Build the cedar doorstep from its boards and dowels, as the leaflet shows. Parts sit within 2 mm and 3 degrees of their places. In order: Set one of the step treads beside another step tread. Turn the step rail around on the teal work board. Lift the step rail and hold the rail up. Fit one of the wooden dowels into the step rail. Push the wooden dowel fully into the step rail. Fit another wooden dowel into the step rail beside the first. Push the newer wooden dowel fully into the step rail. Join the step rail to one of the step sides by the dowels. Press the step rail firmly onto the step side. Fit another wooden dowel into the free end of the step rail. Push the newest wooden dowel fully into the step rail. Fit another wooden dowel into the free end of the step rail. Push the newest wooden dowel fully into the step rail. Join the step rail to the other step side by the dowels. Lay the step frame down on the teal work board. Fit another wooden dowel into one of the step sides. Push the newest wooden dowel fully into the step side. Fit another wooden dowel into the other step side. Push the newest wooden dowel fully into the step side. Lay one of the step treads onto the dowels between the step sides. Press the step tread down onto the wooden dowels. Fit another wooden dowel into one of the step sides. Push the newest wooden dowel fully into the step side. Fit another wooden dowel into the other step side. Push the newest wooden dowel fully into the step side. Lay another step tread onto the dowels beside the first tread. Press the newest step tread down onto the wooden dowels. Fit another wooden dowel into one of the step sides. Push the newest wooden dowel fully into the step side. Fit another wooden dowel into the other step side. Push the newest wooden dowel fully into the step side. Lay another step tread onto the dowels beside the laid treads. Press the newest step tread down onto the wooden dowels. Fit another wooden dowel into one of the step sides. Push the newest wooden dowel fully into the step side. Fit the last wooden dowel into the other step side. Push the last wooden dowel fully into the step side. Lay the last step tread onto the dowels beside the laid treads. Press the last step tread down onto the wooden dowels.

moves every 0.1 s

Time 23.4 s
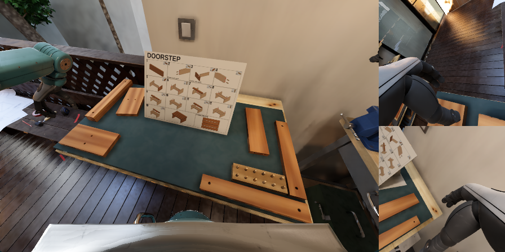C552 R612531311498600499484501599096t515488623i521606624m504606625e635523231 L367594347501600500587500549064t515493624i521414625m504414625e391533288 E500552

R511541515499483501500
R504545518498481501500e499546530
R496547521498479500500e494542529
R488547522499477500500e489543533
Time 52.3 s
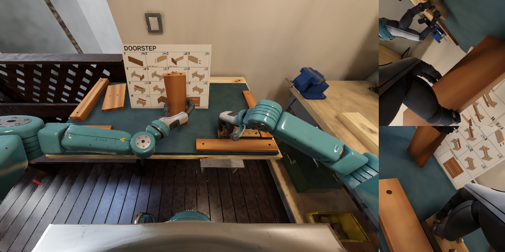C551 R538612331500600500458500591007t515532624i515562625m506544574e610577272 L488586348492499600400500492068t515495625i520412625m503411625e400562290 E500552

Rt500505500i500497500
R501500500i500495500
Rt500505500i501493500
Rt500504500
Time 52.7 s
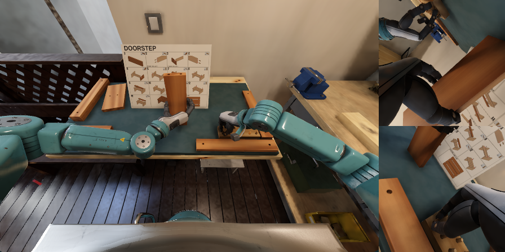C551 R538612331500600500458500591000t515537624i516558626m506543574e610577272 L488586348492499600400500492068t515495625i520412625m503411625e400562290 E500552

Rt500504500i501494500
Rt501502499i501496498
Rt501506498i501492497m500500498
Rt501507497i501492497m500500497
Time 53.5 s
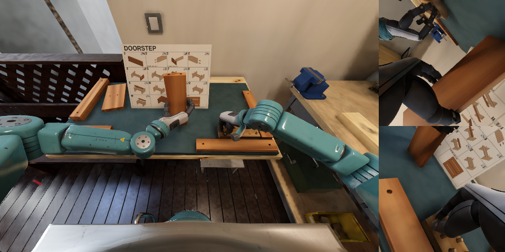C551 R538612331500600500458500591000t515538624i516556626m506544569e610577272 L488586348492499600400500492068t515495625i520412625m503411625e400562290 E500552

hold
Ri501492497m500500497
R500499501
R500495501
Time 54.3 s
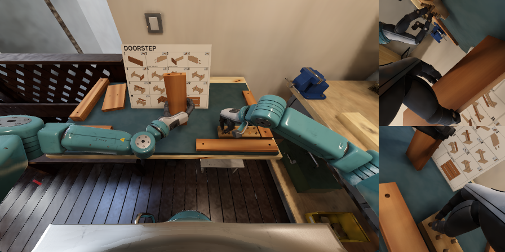C551 R538607331500600500458500591000t515538624i516556626m506544564e610576273 L488586348492499600400500492068t515495625i520412625m503411625e400562290 E500552

R498484501
R495474503e497489514
R489465505e491486521
R481456507
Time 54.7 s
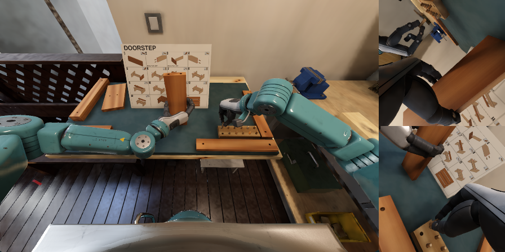C552 R535595332500600500458500591000t515538624i516556626m506544564e608571279 L488585348492499600400500492068t515495625i520412625m503411625e400562290 E500552

R474450510
R471447511
R470446511
R470446511
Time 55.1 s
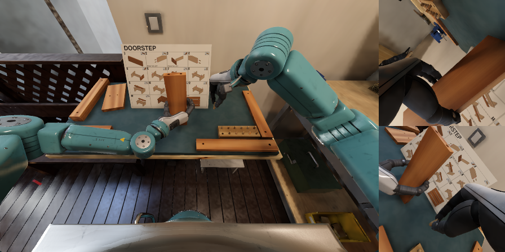C552 R522572337500600500458500591000t515538624i516556626m506544564e595562293 L489585348492499600400500492068t515495625i520412625m503411625e400562290 E500552

R470446511
R470446511e469454522
R471448511e471450517
R472451511e469456512
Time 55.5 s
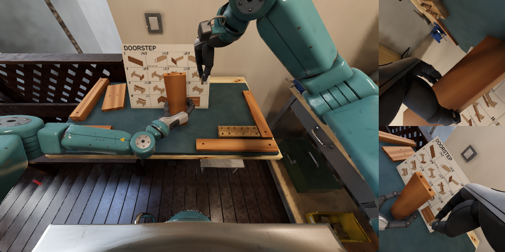C551 R510549342500600500458500591000t515538624i516556626m506544564e580543303 L488585348492499600400500492068t515495625i520412625m503411625e400561290 E500552

R470460512e469463507
R467475513e473466503 Lt507455490m500517497
R464490514t502508498i501493498m500501500e474471501
R462503515e474482500
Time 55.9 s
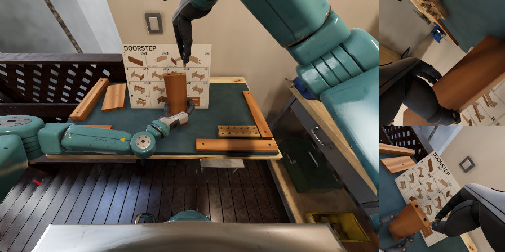C551 R497539346500600500458501591000t515538625i516556626m506544564e567528306 L489585348492499600400500492068t515495625i520412625m503411625e400562290 E500552

R465511513
R475514510
R486512506
R495507503
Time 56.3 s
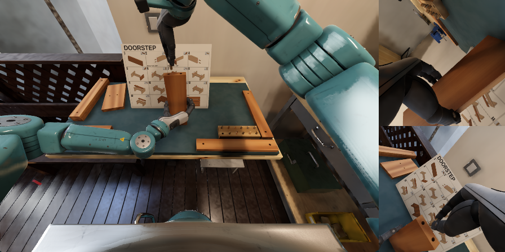C552 R486544350500600500458500591000t516538625i516556626m506545564e558527306 L489585348492499600400500492068t515495625i520412625m503411625e400561290 E500552

hold
hold
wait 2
R498502498
R495503495
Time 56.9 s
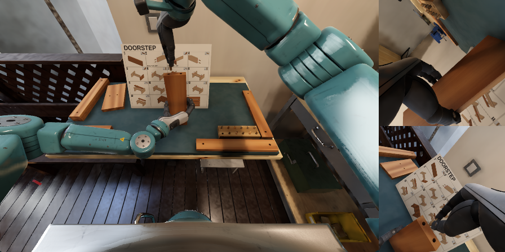C551 R486544350500600500458500591000t516538625i516556626m506545564e558528306 L489585348492499600400500492068t515495625i520412625m503411625e400561290 E500552

R494503495
R495503497
R497504499
R499504500
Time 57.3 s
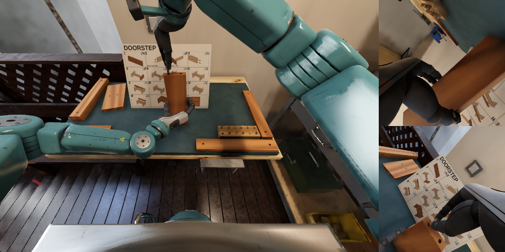C551 R484546349500600500458500591000t516538625i516556626m506545564e557528306 L489585348492499600400500492068t515495625i520412625m503411625e400561290 E500552

R500504501
R500504502
hold
hold
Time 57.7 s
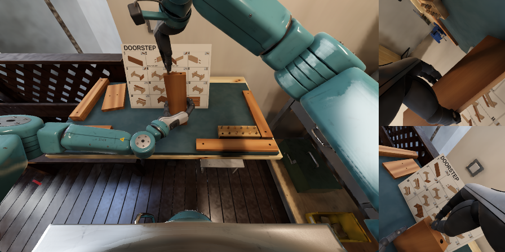C552 R484547349500600500458500591000t516538625i516556626m506545564e557529306 L488585348492499600400500492068t515495625i520412625m503411625e400561290 E500552

hold
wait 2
R500501500
R500502500
R501502500
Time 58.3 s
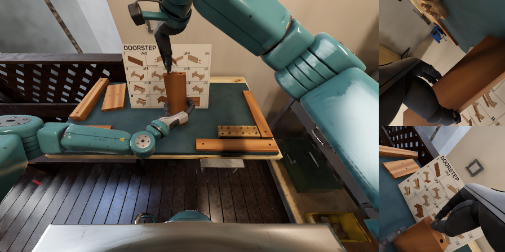C551 R484547349500600500458500591000t516538625i516556626m506545564e557529306 L488585348492499600400500492068t515495625i520412625m503411625e400561290 E500552

R500503500t501506498i501494498
Rt500502499i500498499
R500502500t500499500i500501500
Rt500499500
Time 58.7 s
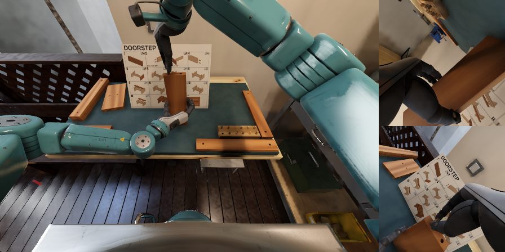C551 R484548349500600500458500591000t515537625i516557626m506545564e558530306 L489585348492499600400500492068t515495625i520412625m503411625e400561290 E500552

Rt500498500i500502500
Rt500497500i500502500
Rt500494500i499506500m500499502 Lt505455490
Rt500495500i499505500m500498504
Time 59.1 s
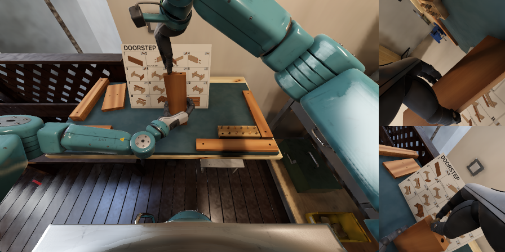C551 R484548349500600500458500591003t515534625i516560626m506545564e558530306 L489585347492499600400500492068t515495625i520412625m503411625e400561290 E500552

Rt500497500i499503500m500500503
Rm500498504
Rm500500506
hold
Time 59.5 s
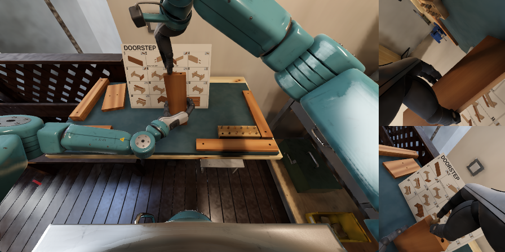C551 R484548349500600500458500591007t515531625i515563626m507542570e558530306 L489585348492499600400500492068t515495625i520412625m503411625e400561290 E500552

hold
Rm500500502
R500498500m500500502
R500493500
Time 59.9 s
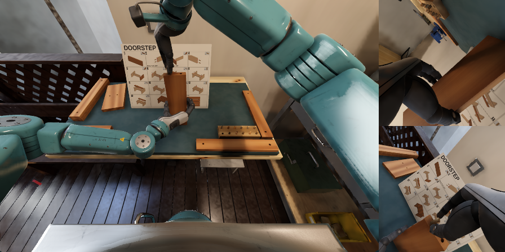C552 R484548349500600500458500591007t515531625i515563626m507543574e558530306 L489585348492499600400500492068t515495625i520412625m503411625e400561290 E500552

R500488499
R503491493
R505497489
R505504491
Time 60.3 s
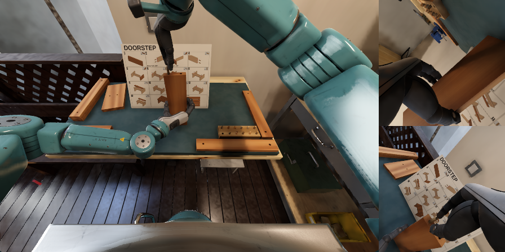C551 R485544346500600500458500591007t515531625i515563626m507543574e559528306 L489585348492499600400500492068t515495625i520412625m503411625e400561290 E500552

R502508495
R501512498i500499499
R501515501
R501517501
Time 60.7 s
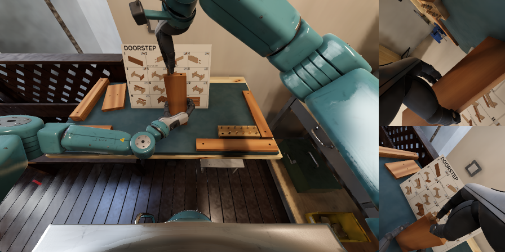C551 R485546345499600502458498591007t515531625i515562625m507543575e560530306 L489585347492499600400500492068t515495625i520412625m503411625e400562290 E500552

R501519501i500499500
R501521501i500500501
R501523501i500501501
R501525501i500503502
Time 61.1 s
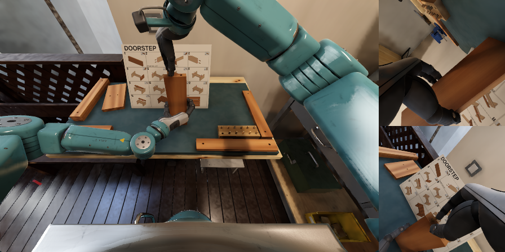C551 R485548345498600503458497591005t515531625i516559624m507543575e561532307 L489585347492499600400500492068t514495625i520412625m503411625e400562291 E500552

R501527501i499505502
R501526502i499507503
Ri498509504
Ri498511504
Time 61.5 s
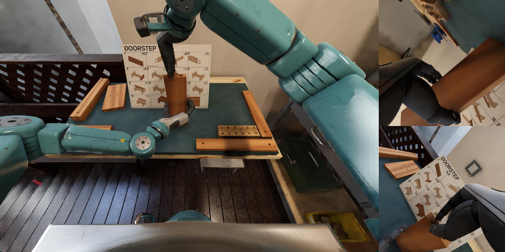C551 R485549345497600504458496591004t515531625i516556623m507543575e561533307 L489585347492499600400500492068t514495625i520412625m503411625e400562291 E500552

Ri498512504
R502524501i498513504
Ri498514504
R502522501i498515504
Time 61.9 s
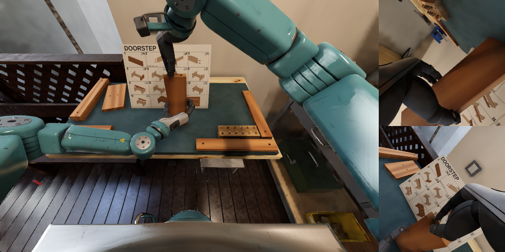C551 R485549345497600504458495591005t515531625i516558624m507543575e562533307 L489585347492499600400500492068t514495625i520412625m503411625e400562291 E500552

R501514502i498515504
R501505502i498514503
R503494501
R507484500
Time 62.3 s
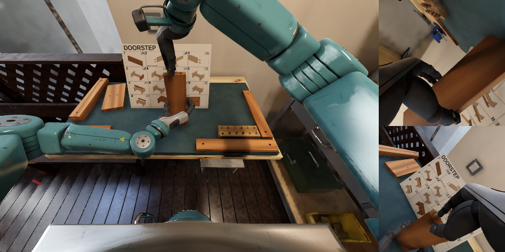C552 R486548344500600501458499591011t515531625i514571628m507543575e561531306 L489585348492499600400500492068t514495625i520412625m503411625e400561290 E500552

R516483498i500498499e513488498
R528490497i501492498e528489497
R542497495i501491498e542493495
R553499494e550501492
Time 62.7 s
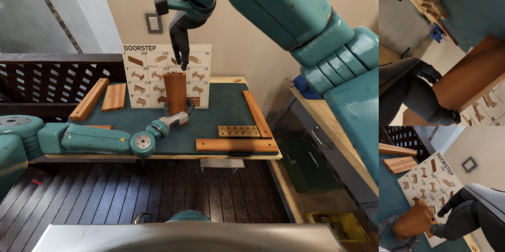C552 R498543343500600501458499591009t515531625i515566626m507543575e572527305 L489585348492499600400500492068t514495625i520412625m503411625e400561290 E500552

R558500493e553507488
R559502493i500498500
R555506493
R548513494
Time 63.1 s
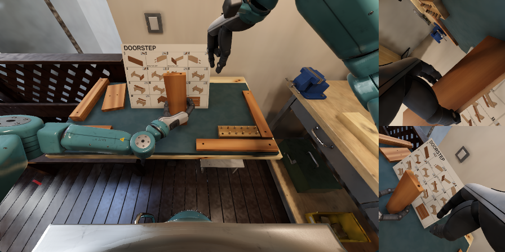C551 R522544340500600501458499591007t515531625i515563626m507543575e594531298 L489585348492499600400500492068t515495625i520412625m503411625e400561290 E500552

R537525495
R526537497
R515549499
R508557500
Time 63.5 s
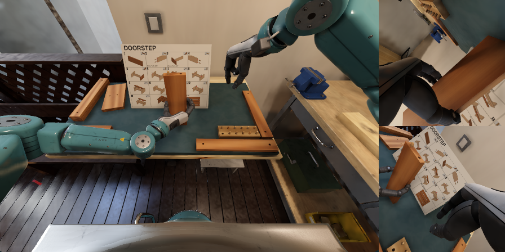C551 R534558338500600500458500591007t515531625i515562626m507543575e606541291 L489585348492499600400500492068t515495625i520412625m503411625e400561290 E500552

R505560500
R505561500
R505561500500499500500
R504560499
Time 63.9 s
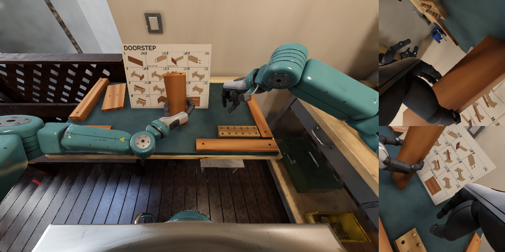C552 R537584338500600500458500591007t515531625i515562626m507543575e611555284 L489585348492499600400500492068t514495625i520412625m503411625e400561290 E500552

R504554499
R504547500
R503535500
R502523500
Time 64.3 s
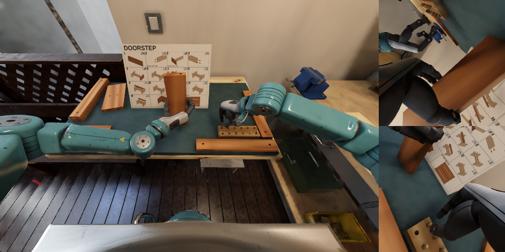C552 R538604337500600500457500590007t515531625i515562626m507543575e612563279 L489585348492499600400500492068t514495625i520412625m503411625e400561290 E500552

R501512500
hold
hold
hold
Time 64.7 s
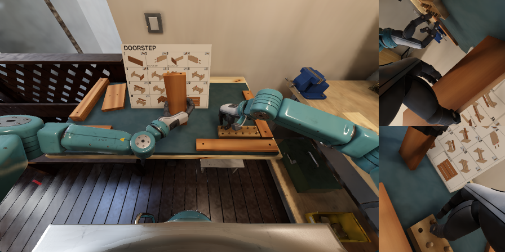C552 R539608337500600500457500590007t515531625i515562626m507543575e612565278 L489585348492499600400500492068t514495625i520412625m503411625e400561290 E500552

R498504503
R497507504500501500500
R498509503
R500509502
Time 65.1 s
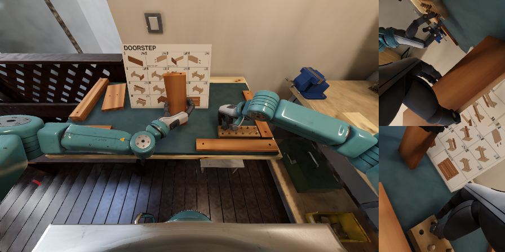C552 R538610338500600500458500591007t515531625i515562626m507543575e611566279 L489585348492499600400500492068t514495625i520412625m503411625e400561290 E500552

R500506501 Lm502516498
hold
hold
Rt500503500i501495500
Rt500506500i501493500
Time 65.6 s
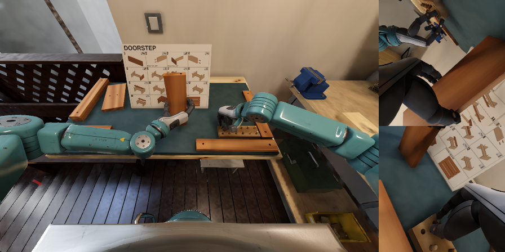C551 R538611339500600500458500591006t515531625i515561626m507543575e611567279 L489585348492499600400500492068t515495625i520412625m504411625e400561290 E500552

Ri501493500
R500500500t500506500i501493500
hold
Rt500504498i501494498m500500499
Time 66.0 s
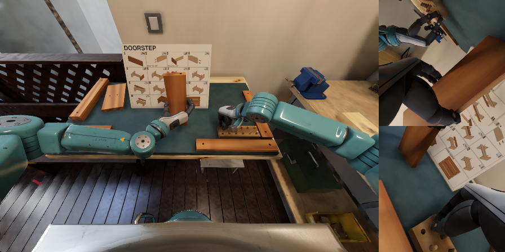C551 R538611339500600500458500591000t515536625i516556627m507543575e611567279 L488585348492499600400500492068t515495625i520412625m504411625e400561290 E500552

Rt500508497i501491497m500500497
Rt501508497
Rt501510497i501491497m500500497
Rm500500497
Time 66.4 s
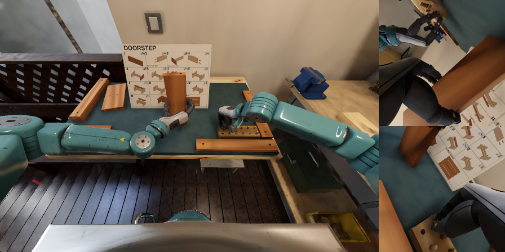C551 R538611339500600500458500591000t515536624i516555626m507543572e611567279 L488585348492499600400500492068t515495625i520412625m504411625e400561290 E500552

Rm500500497
hold
Rm500500497
hold
R500496500
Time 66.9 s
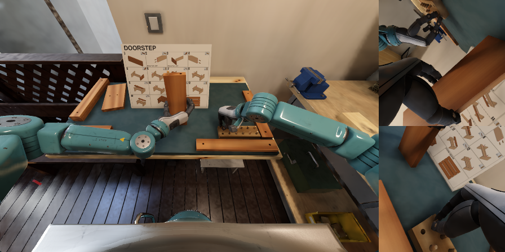C551 R538611339500600500458500591000t515537624i516555626m507544567e611567279 L488585348492499600400500492068t515495625i520412625m504411625e400561290 E500552

R500493500m500500497
R500491501
R500490501
R500489500t501509498m500501499
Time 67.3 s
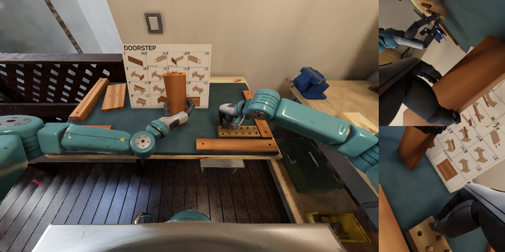C551 R538608339500600500458500591000t515537624i516555626m507544565e611565279 L488585348492499600400500492068t515495625i520412625m504411625e400561290 E500552

R500488500
R498480501
R495469502
R488458504
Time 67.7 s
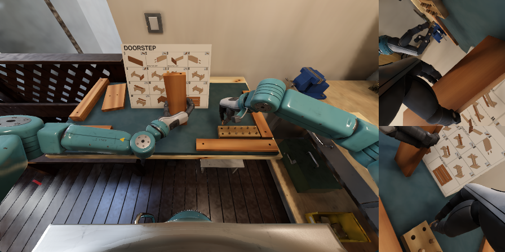C551 R537599339500600500458500591000t515537625i516555626m507544564e611562282 L488585348491499600400500492068t515495625i520412625m504411625e400561290 E500552

R483450506e485477523
R480445507e481473525
R479444507e477472525
R478444507 Lt507455490m500516498
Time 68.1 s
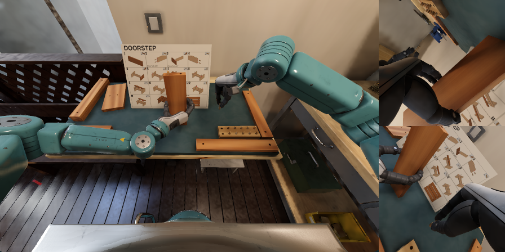C551 R529576341500600500458500591000t515537625i516555626m507545564e603552292 L488585348491499600400500491068t515495625i520412625m504411625e400562290 E500552

R478444507
R479444507
R479444507
R479450507
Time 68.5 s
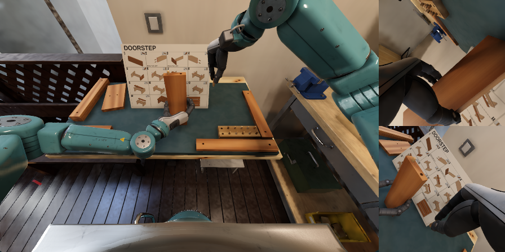C551 R520552344500600500458500591000t515537625i516555626m507545564e590538300 L489585348492499600400500492068t515495625i520412625m503411625e400561290 E500552

R477459507
R473474509
R468488511
R465501512
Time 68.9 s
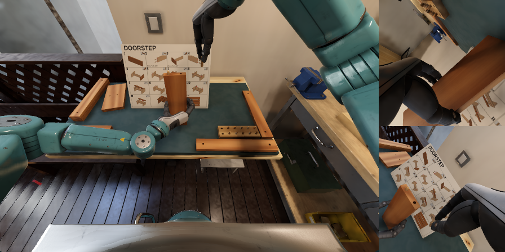C551 R508539348500600500458500591000t515537625i516555626m507545564e577529304 L489585348492499600400500492068t515495625i520412625m503411625e400561290 E500552

R465510511e473497504
R473513509
R484512505
R493508502
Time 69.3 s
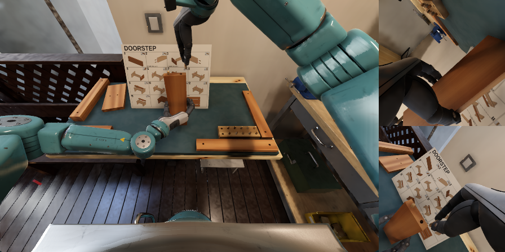C551 R497544351500600500458500591000t515537625i516555626m507545564e568529306 L489586348492499600400500492068t515495625i520412625m503411625e400562290 E500552

R498503501
hold
hold
R497501498
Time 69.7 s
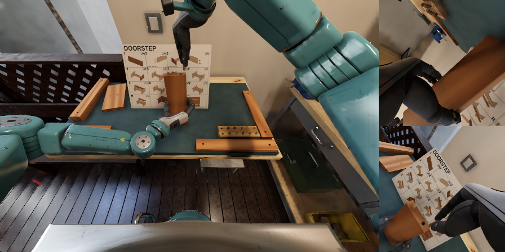C551 R496545351500600500458500591000t515537625i516555626m507545564e567529306 L489586348492499600400500492068t515495625i520412625m503411625e400562290 E500552

R494502496
R493503496
R494503497
R496504498
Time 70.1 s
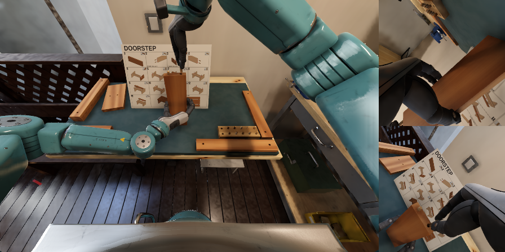C551 R494546350500600500458500591000t515537625i516555626m507545564e566529306 L489586348492499600400500492068t515495625i520412625m503411625e400562290 E500552

R498504500t502509497
R500504502
R500504502
R500503502
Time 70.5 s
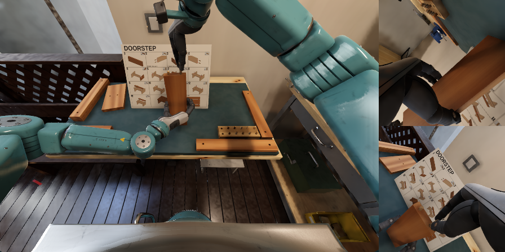C551 R493547350500600500458500591000t516537625i516555626m507545564e566530306 L489586348492499600400500492068t515495625i520412625m503411625e400561290 E500552

R500501501
hold
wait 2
R500501500
R501502500
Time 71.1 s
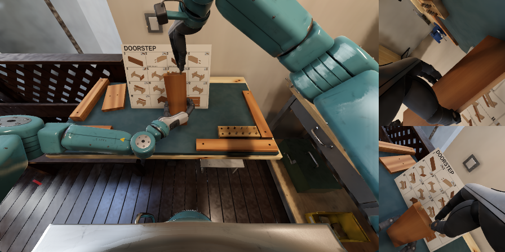C551 R493548350500600500458500591000t516537625i516555626m507545564e566531306 L489586348492499600400500492068t515495625i520412625m503411625e400562290 E500552

R501502500
R500502500t501507498i501493498
R500502500t500502499i500498499
Rt500499500i500501500
Rt500499500i500501500
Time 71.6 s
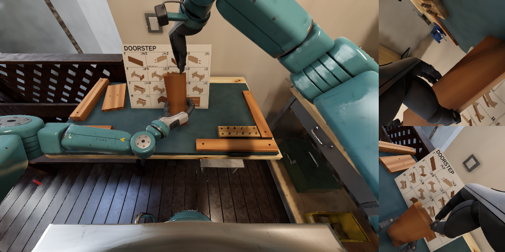C551 R494548350500600500458500591000t516536625i516556626m507545564e566531306 L489586348492499600400500492068t515495625i520412625m503411625e400562290 E500552

Rt500498500i500502500
R500501500t500497500i500502500
Rt500494500i499507499m500500502
Rt500496500m500498504
